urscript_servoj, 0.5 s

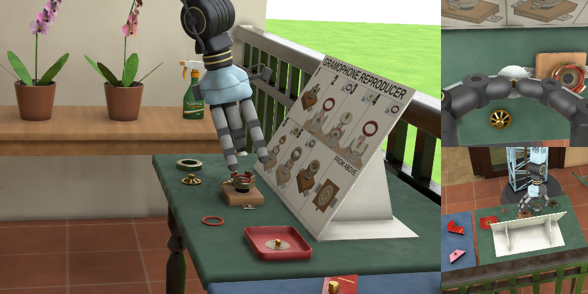R joints 16 37 -10 121 42 9 44, 631 -254 81, 25 -11 -96, -30 -95 3, 2, tips 0 -15 158, 30 113 166, 0 11 161, -30 113 166. Torso joints 480. Camera -1 -1462 453, 42 87 -26, 90 -42 5
servoj([0.2743, 0.6441, -0.1726, 2.1114, 0.7291, 0.1489, 0.7605])
rq_move(251)
set_thumb([0.000, -0.015, 0.158])
set_index([0.030, 0.113, 0.166])
set_middle([0.000, 0.011, 0.161])
set_ring([-0.030, 0.113, 0.166])
set_torso([0.480])

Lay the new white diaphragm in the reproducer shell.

servoj([0.4664, 0.6625, -0.1099, 2.0752, 0.6953, 0.1666, 0.6413])
rq_move(255)
set_thumb([0.000, -0.013, 0.157])
set_index([0.030, 0.112, 0.166])
set_middle([0.000, 0.009, 0.159])
